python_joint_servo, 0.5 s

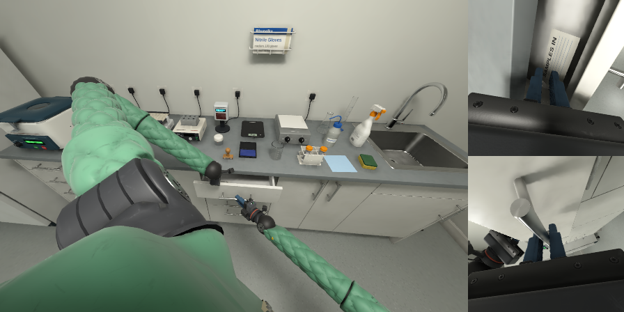R joints 41 7 -97 90 -111 -3 -112, 439 432 36, 1 99 -12, -12 -12 -99, 12. L joints 17 94 -67 132 19 -61 27, 421 582 90, 35 35 -87, -61 -61 -50, 13. Torso joints 806. Camera 113 73 803, 47 57 -68, 77 -64 0
right.servo_j([0.712, 0.115, -1.696, 1.575, -1.940, -0.060, -1.955])
right.gripper.move(0.012)
left.servo_j([0.290, 1.648, -1.163, 2.312, 0.337, -1.066, 0.463])
left.gripper.move(0.013)
torso.move(0.806)

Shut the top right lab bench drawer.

right.servo_j([0.711, 0.115, -1.695, 1.573, -1.941, -0.063, -1.957])
right.gripper.move(0.000)
left.servo_j([0.353, 1.855, -1.179, 2.451, 0.421, -1.006, 0.459])
